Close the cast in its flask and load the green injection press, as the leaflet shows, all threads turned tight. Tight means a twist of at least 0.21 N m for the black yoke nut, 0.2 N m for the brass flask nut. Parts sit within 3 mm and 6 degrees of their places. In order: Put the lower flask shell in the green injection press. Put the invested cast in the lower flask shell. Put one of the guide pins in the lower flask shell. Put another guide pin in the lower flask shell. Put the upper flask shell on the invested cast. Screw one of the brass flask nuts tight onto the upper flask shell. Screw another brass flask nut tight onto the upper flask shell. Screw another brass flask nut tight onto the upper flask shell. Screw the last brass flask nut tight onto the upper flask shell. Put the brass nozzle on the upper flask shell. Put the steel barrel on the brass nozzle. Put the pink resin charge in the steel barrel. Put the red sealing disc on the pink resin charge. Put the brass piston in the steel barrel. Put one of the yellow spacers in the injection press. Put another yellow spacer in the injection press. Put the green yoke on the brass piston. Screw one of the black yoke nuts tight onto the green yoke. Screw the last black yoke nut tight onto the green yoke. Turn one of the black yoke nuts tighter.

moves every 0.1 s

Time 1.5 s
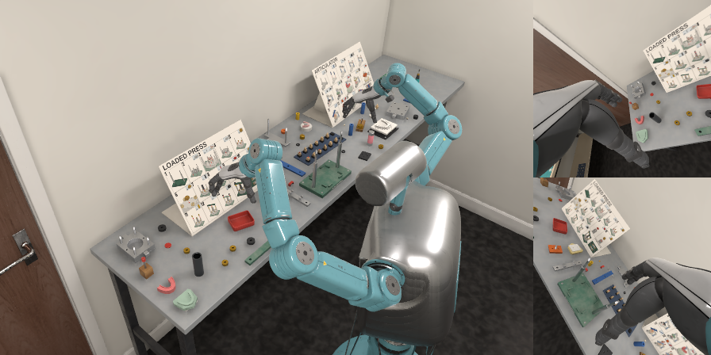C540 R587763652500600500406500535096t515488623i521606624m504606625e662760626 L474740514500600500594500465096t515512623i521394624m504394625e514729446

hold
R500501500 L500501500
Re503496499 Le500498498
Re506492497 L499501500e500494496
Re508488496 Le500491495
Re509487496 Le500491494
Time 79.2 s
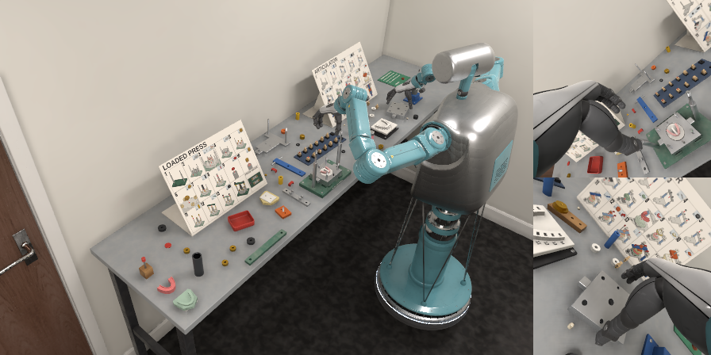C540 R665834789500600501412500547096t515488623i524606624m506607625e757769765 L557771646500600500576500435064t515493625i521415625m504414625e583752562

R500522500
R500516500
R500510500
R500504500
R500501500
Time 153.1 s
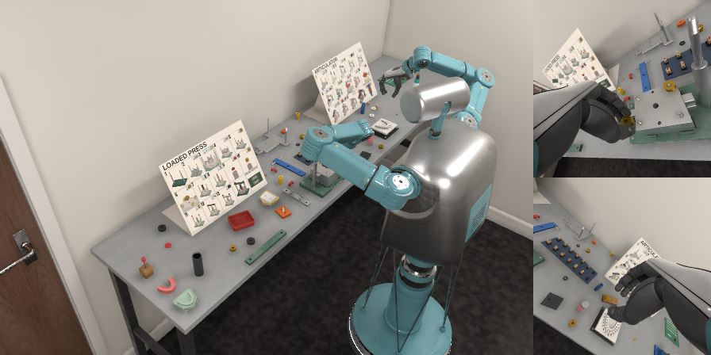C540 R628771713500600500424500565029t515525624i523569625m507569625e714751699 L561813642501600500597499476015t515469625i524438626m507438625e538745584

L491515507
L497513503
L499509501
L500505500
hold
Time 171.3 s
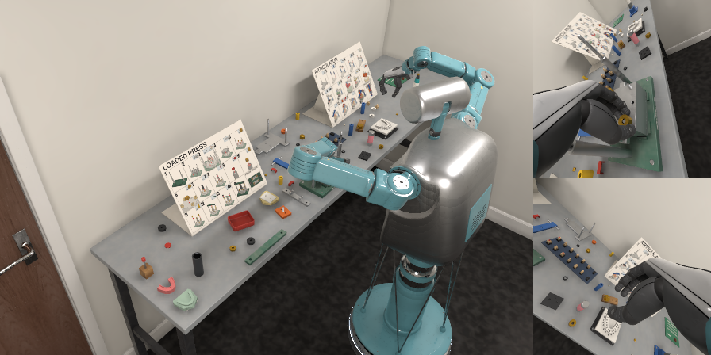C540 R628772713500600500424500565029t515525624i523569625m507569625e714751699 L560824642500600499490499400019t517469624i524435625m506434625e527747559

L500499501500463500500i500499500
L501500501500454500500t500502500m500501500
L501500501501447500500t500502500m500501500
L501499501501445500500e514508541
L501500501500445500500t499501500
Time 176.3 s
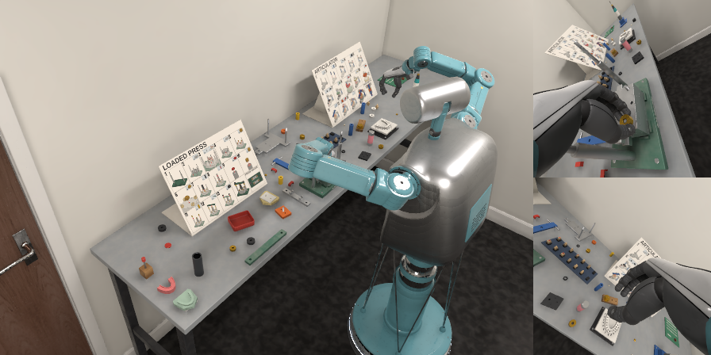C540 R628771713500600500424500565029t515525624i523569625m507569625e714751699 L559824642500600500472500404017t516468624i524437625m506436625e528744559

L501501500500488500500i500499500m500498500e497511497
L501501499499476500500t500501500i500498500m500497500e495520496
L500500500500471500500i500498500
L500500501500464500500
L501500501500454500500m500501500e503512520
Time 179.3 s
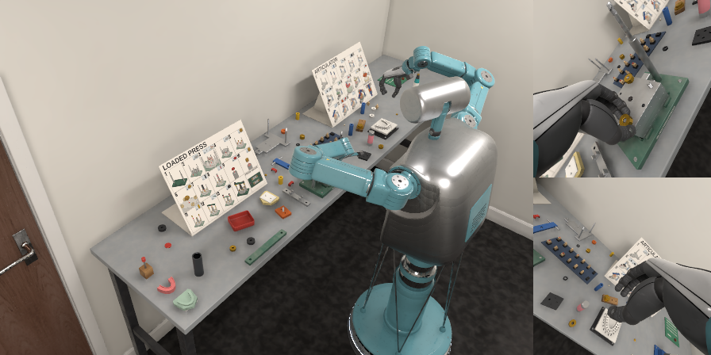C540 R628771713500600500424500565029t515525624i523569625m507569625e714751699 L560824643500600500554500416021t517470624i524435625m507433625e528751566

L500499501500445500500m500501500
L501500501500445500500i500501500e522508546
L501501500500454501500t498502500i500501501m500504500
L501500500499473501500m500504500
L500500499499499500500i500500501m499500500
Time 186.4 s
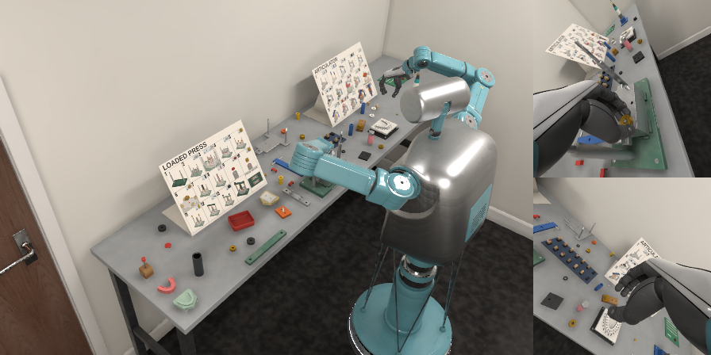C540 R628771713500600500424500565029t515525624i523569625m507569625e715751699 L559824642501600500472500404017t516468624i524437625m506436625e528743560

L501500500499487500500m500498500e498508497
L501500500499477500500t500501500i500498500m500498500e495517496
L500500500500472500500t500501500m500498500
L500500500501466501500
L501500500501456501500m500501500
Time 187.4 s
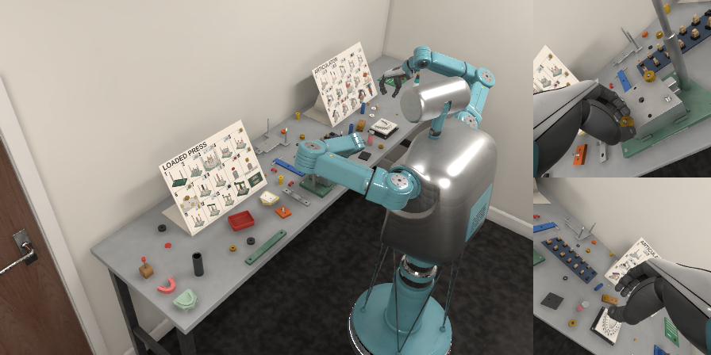C540 R628772713500600500424500565029t515525624i523569625m507569625e715751699 L560823643501600501589500454022t516471624i524434625m506434625e534754579

L501500500499475501500t500493499i499504499m500503499
L501500499499502500500t499499500i500502500m501502500
L500501499499530500500t500496499i500503499m500503499
L499501499500548500500t501488496i499506498m500507497e480490462
L499500499500555500500t502479493i498510497m499510496
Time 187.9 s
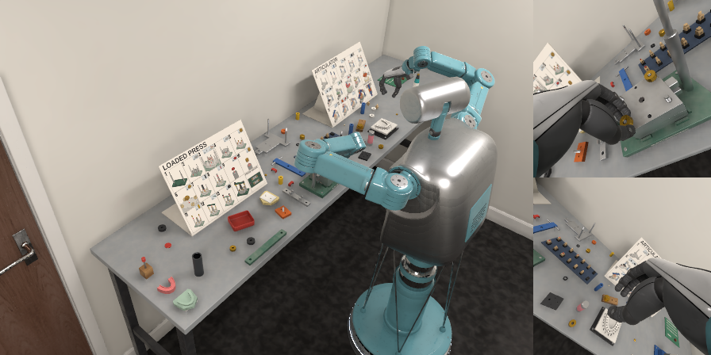C540 R628771713500600500424500565029t515525624i523569625m507569625e715751699 L560824643500600500580500440017t516468624i524437625m506437625e532753576

L499500499500556500500t501480493e482491453
L499500499500555500500
L499500499500550500500t500483494
L498500499500540499500t499484494e499481484
L498500500500533499500t499486495m501507497
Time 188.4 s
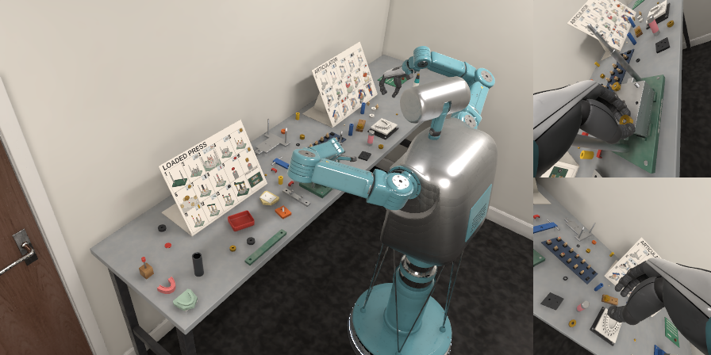C540 R628772713500600500424500565029t515525624i523569625m507569625e715751699 L560824642500600500502500400015t517467623i523438625m505437624e527747559

L499500500500530500500t499489496i499506498m501506498
L498499501501521500500t500495499i500503499m500503499
L498499501501510500500t501500500i500499500m499500500
L499500500500496500500t500501500i500499500m499499500
L500500500499482500500i500498500m499498500e497510497
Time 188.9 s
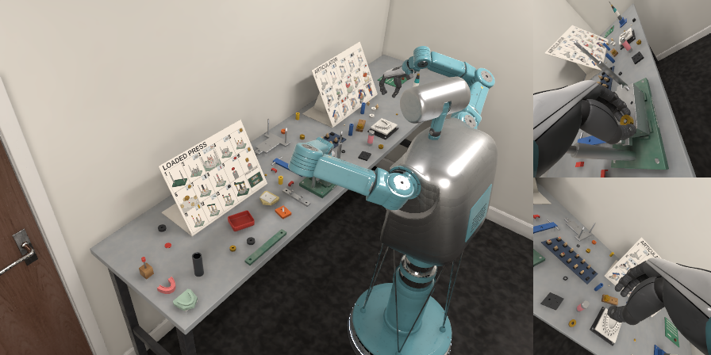C540 R628771713500600500424500565029t515525624i523569625m507569625e715751699 L559824642500600500475500403018t518469624i524436625m505436625e528743559

L500500500499474500500t499500500
L500500500500470500500
L501499500501462500500
L501500501501452500500
L500500501501446500500e511510537
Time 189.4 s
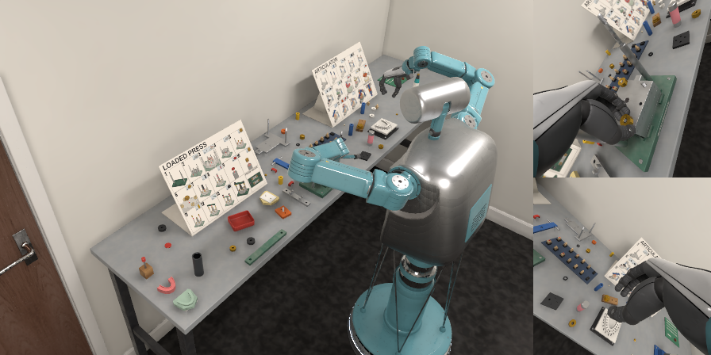C540 R628771713500600500424500565029t515525624i523569625m507569625e714751699 L560824642500600500537500407020t517469624i524434625m505434625e527751563

L500500501500445500500i499501500
L501500501500445500500e521507547
L501500501500447500500t499502500i500501500m502501500
L501500500499463501500t499497500
Lt500486496i500506498m501506498
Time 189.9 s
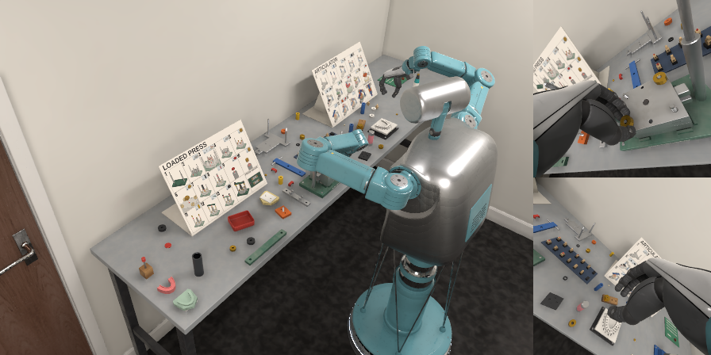C540 R628771713500600500424500565029t515525624i523569625m507569625e715751699 L560823643500600501596500470020t516470624i523435625m506435625e536756583

L499501499499514500500t502476492i499511497m499510496
L499500499500539500500t502475490i498512496m499511495e483490470
L499500499500552500500t502477492
L498500499500556500500t501479492i499510497m500510496e480491453
L498500499500556500500t501481493i499509497m500509497
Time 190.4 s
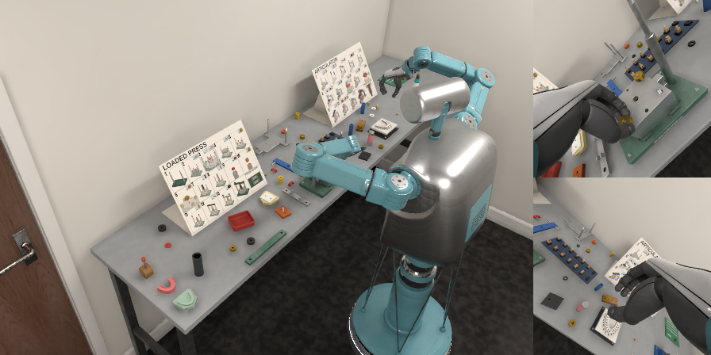C540 R628771713500600500424500565029t515525624i523569625m507569625e715751699 L560824643500600500560500420014t517467624i523438624m506437624e529752569

L498500499500555500500t500483494i499507498m500508498e490489463
L498500499500547500500t499485495i499506498m500507498e496483476
L499500500500537500500t498487496m500506498e501480490
L499500500500531499500t497488496i499506498m500505498
L499500500501527499500t498493498i499504499m500503499
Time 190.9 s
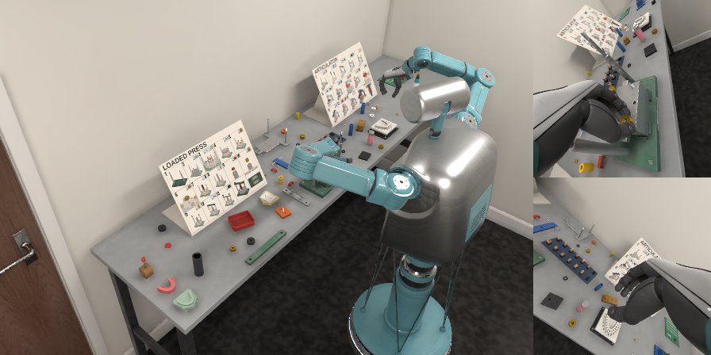C540 R628771713500600500424500565029t515525624i523569625m507569625e715751699 L560824642500600499487499401015t518467624i524437625m506437625e528745559

L499500501501518499500t499498500i500501500m500501500e502491502
L499499501501509500500t499501500i500499500m500499500
Lt499501500i500498500m500498500
Lt499501499i500498500m500498500
Lm500498500
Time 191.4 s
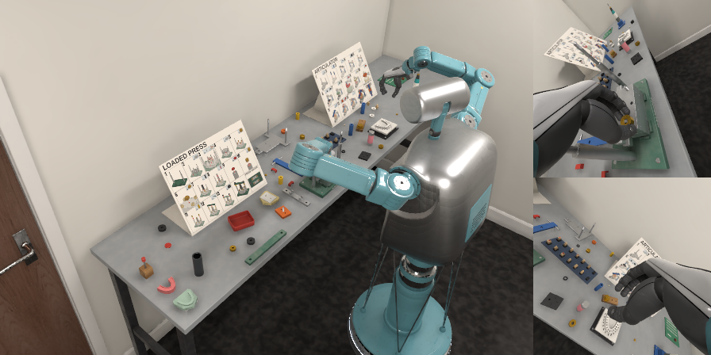C540 R628771713500600500424500565029t515525624i523569625m507569625e714751699 L559823642500600500470500404020t518470624i524434625m506434625e528742560

Li500499500
Lt500501500
Lt500502500m500499500
hold
L500494500t499503500i500499500m500499500
L500486500t498503500i500498500m500499500
L501475491500496500500t498506500i500495500m501496500
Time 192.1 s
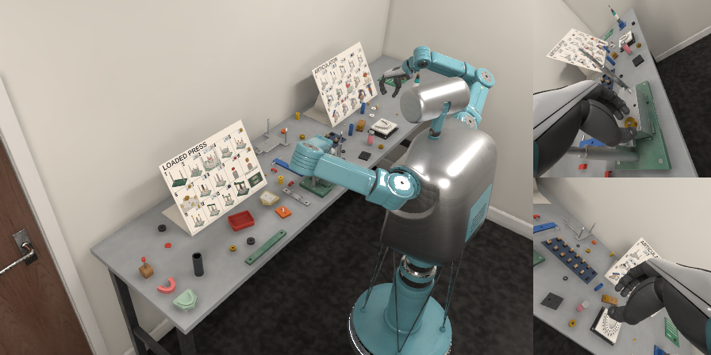C540 R628771713500600500424500565029t515525624i523569625m507569625e714751699 L560819642500600500471500404026t517474624i524432625m506432625e529741559

L501468478500490500500
L495466467500485500500m500497500e504474461
L486470461499484500500t499502501e502485451
L478475459499483500500e500500444
L473479459500483500500e502508442
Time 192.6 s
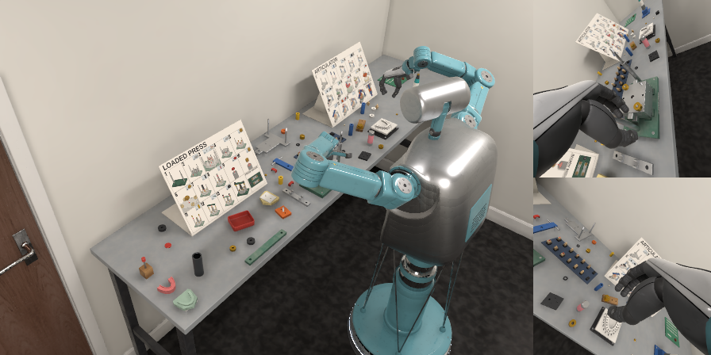C540 R628771713500600500424500565029t515525624i523569625m507569625e715751699 L553804624500600501498501400035t515479625i524429625m506429625e529734537

L469482460500483500500e505513444
L467485460499484500500e507520447
L465488460499484500500
L464490461499484500500
L463492461499483500500
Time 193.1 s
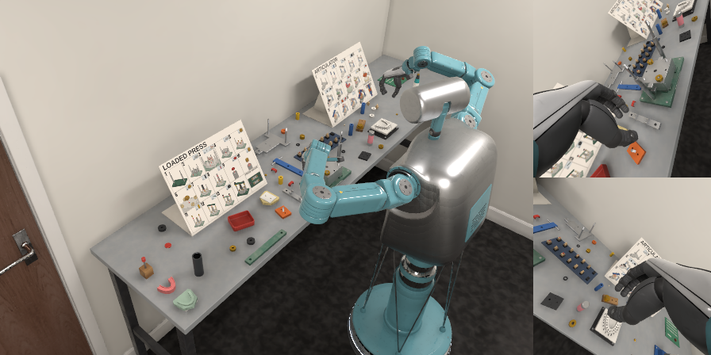C540 R628771713500600500424500565029t515525624i523569625m507569625e715751699 L536797603500600501527501404035t515479625i524429625m506429625e534744509

L462493462499483500500
L461495462499483500500
L460497463499484500500
L460499464499484500500
L459501465499483500500
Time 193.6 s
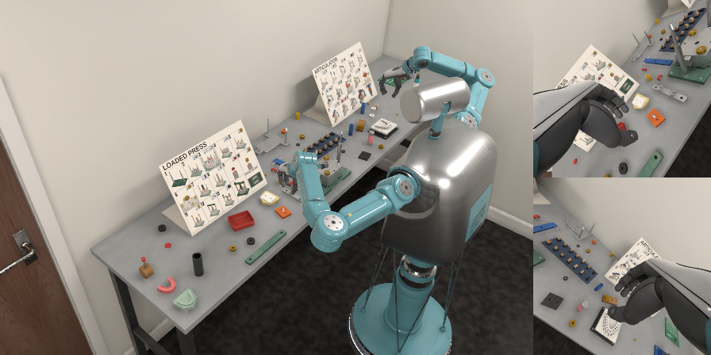C540 R628771713500600500424500565029t515525624i523569625m507569625e715751699 L515795583501600500555500417035t515479625i524429625m506428625e542756493

L459504465499483500500
L458505466499483501500
L458508467500483501500
L458511468500483500500
L458514470499484500500
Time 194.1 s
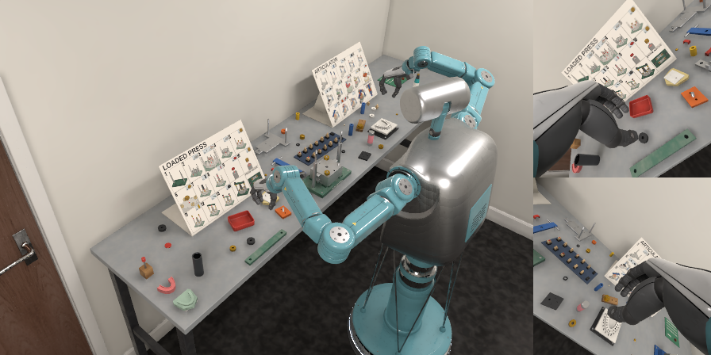C540 R628771713500600500424500565029t515525624i523569625m507569625e715751699 L493799566501600500578499437035t515479625i524429625m506428625e547763488

L458518472499484501500
L459523476500483501500
L461529479500483501500
L464535485500484501500
L467540490500484501500
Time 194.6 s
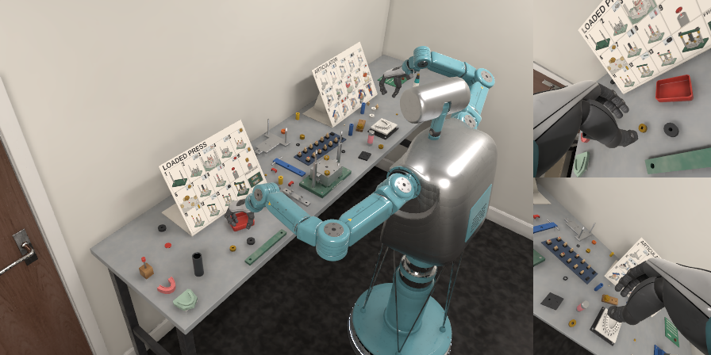C540 R628771713500600500424500565029t515525624i523569625m507569625e715751699 L473813554501600500593500463035t515479625i524428625m506428625e545762490

L474541497500485500500
L481539502500486500500
L489532504500490501500
L495523503
L499512502
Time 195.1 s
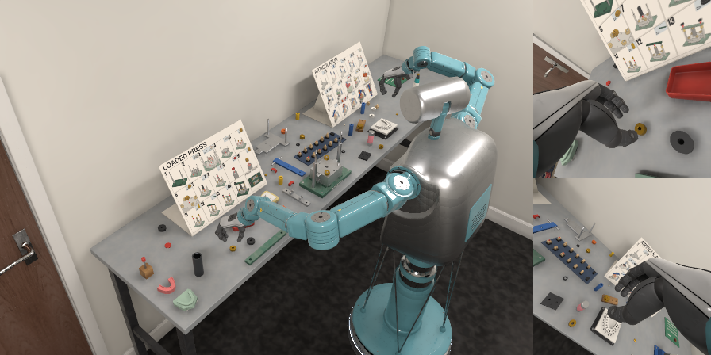C540 R628771713500600500424500565029t515525624i523569625m507569625e714751699 L466830554500600500598500480035t515479625i524428625m506428625e538760498

L501505501500500500500
hold
hold
L501510499
L501520498500499500500
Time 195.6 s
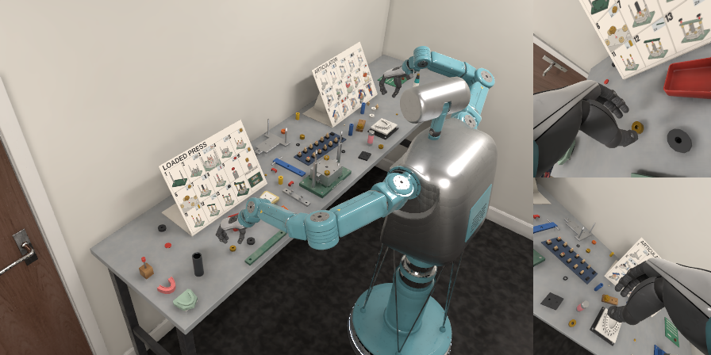C540 R628771713500600500424500565029t515525624i523569625m507569625e715751699 L466833554500600500598500480035t515479625i524428625m506428625e538760499

L501524499
L500521500
L500515500
L500509500e500506501
hold
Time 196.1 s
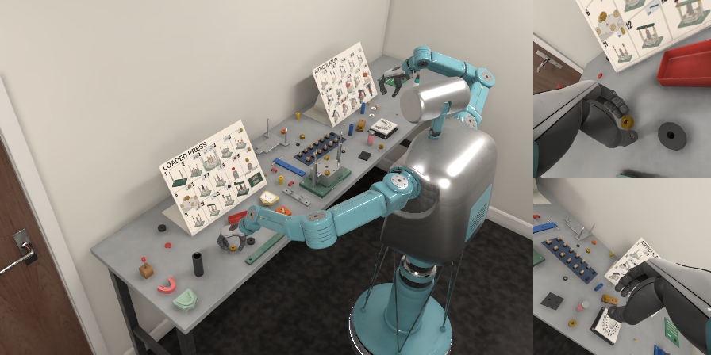C540 R628771713500600500424500565029t515525624i523569625m507569625e715751699 L466841554500600500598500481035t515479625i524428625m506428625e536763501

hold
hold
L500500500t500496500i500501501m500502501
Lt500494500i500504501m500504501
Lt500494500i500504500m500505500
Lt500495500i500506500m500506500
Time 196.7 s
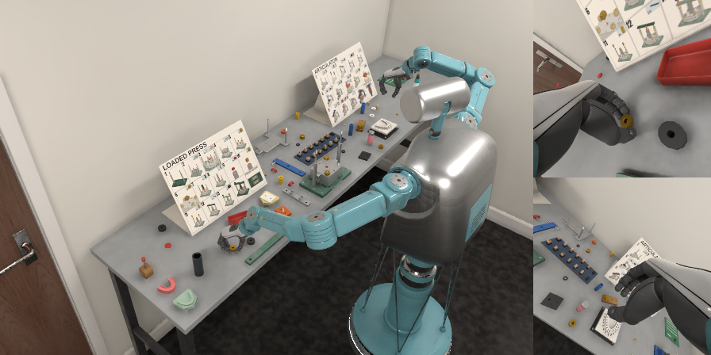C540 R628771713500600500424500565029t515525624i523569625m507569625e715751699 L466842554500600500598500481026t515473625i524432626m506433626e536763501

Lt500495500i500506500m500506500
Lt500495500i500506500m500506500
Lt500495500i500506500m500506500
Lt500498499i500502499m500501499
Lt500493498i499503499m500503498
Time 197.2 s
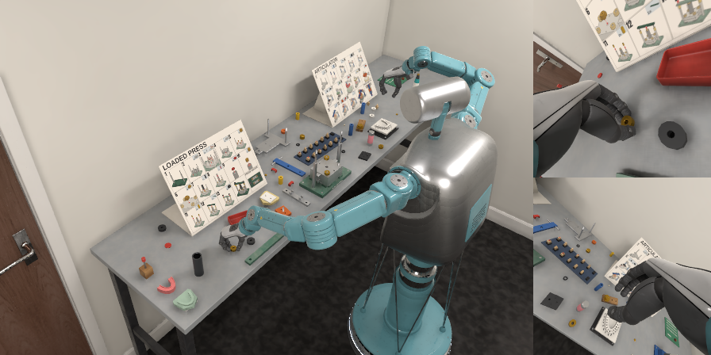C540 R628771713500600500424500565029t515525624i523569625m507569625e715751699 L466841554500600500598500481018t515470625i524437626m506438626e536763501

Lt501488496i499505498m500504497
Lt501485496i499507498m500506498
Lt501487496m500506498
Lt501487496i499508498
hold
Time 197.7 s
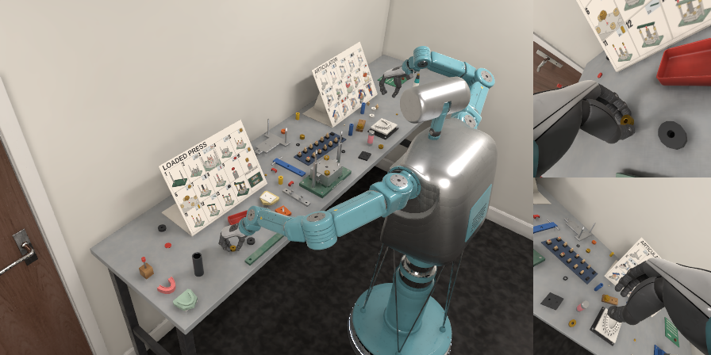C540 R628771713500600500424500565029t515525624i523569625m507569625e715751699 L466842554500600500598500481015t516468624i525438626m506438625e536763501

Lm500507497
hold
L500495500
L500486500
L502474502
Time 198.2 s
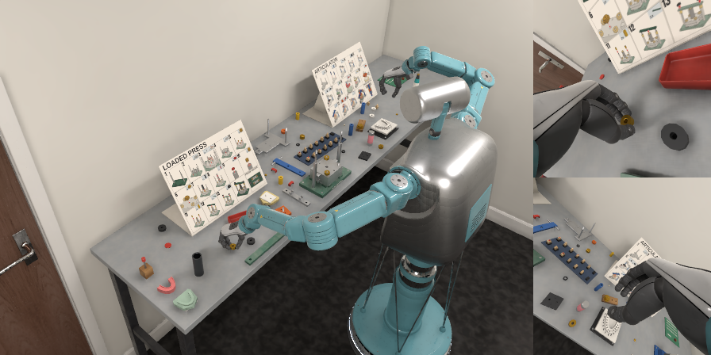C540 R628771713500600500424500565029t515525624i523569625m507569625e715751699 L466838554500600500598500481015t516468624i525438626m506438625e537763500

L506461506
L511452512
L518451519
L523456525
L527461529
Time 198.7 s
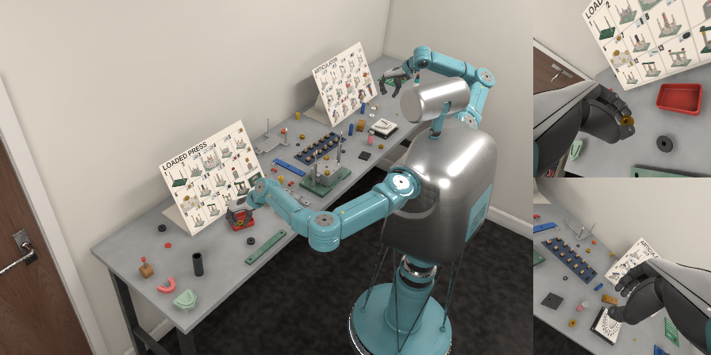C540 R628771713500600500424500565029t515525624i523569625m507569625e715751699 L475814563500600500598500481015t516468624i525438626m506438625e539760497

L530465532
L533469535e491487512
L534473536e489485517
L535475537e490485521
L536477537e488484525
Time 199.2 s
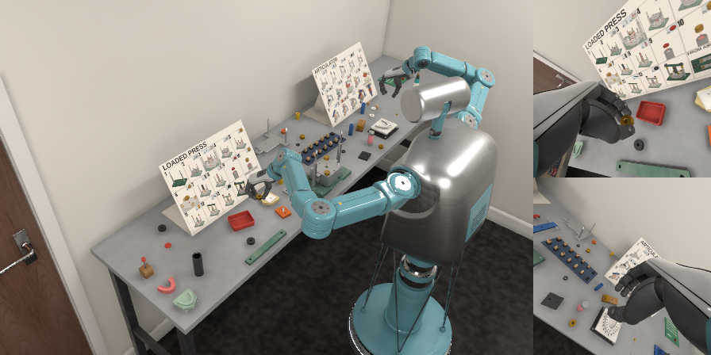C540 R628772713500600500424500565029t515525624i523569625m507569625e715751699 L492799582500600500598500481015t516468624i525438626m506438625e535754504

L536478538e488481530
L536479538500500500500e489478533
L536480538
L536479538
L536478538
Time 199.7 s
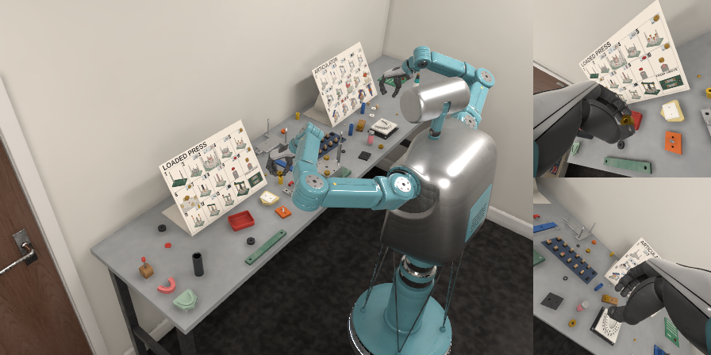C540 R628771713500600500424500565029t515525624i523569625m507569625e714751699 L511788602500600500598500481015t516468624i525438626m506438625e529743521

L533478534
L526480527
L516486517
L507494508
Le502494502
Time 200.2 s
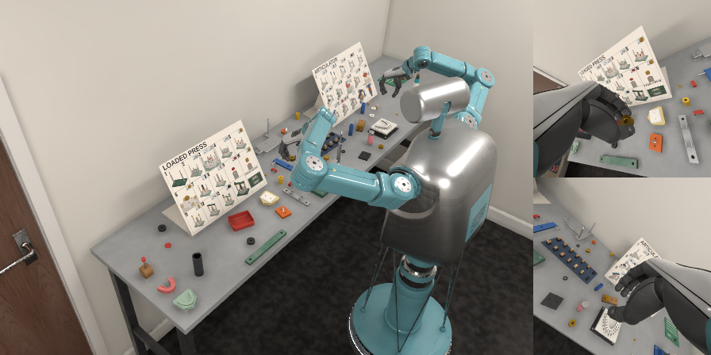C540 R628771713500600500424500565029t515525624i523569625m507569625e714751699 L521781612500600500598500481015t516468624i525438626m506438625e529736535

L500500500
hold
hold
B499494500
B498483500
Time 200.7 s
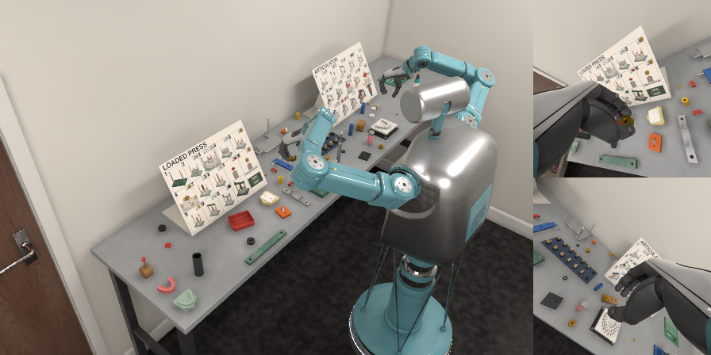C540 R629771714500600500424500565029t515525624i523569625m507569625e715751700 L521781613500600500598500481015t516468624i525438626m506438625e530735536

B496470500
B495459500
B494450499
Lt502487496i498508497 B493444499
B492440500
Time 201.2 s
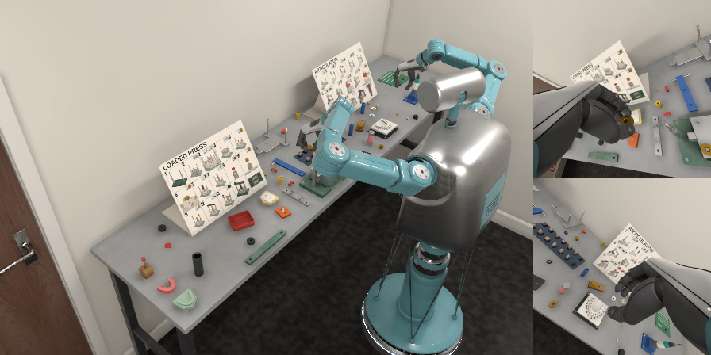C540 R649771731500600500425500566029t515525624i523569625m507569625e733751715 L541781631500600500598500481015t516468624i525438625m506439625e547735552

B491437500
B491437500
B492440499
B493446499
B494453500
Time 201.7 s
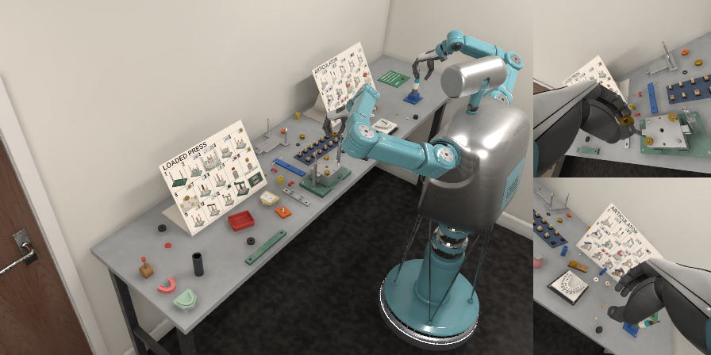C540 R674772753500600500425500566029t515525624i523569625m507569625e758751737 L566781653500600500598500480015t516468624i524438625m506439625e572735574

Lm500505498 B495462500
B497472500
B498484500
hold
hold
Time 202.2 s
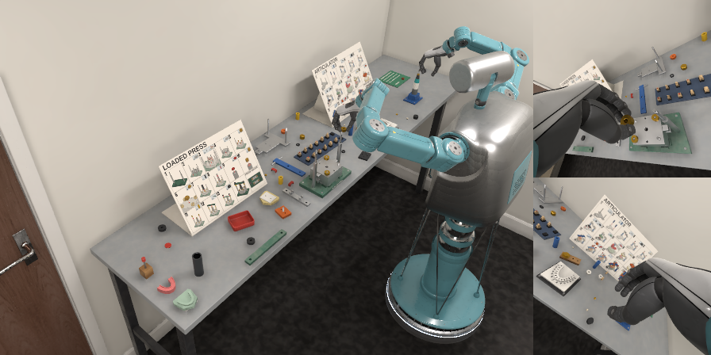C540 R682771760500600500425500566029t515525624i523569625m507569625e768751746 L574781660500600500598500481015t516468624i524438625m506439625e582735583

hold
hold
hold
hold
hold
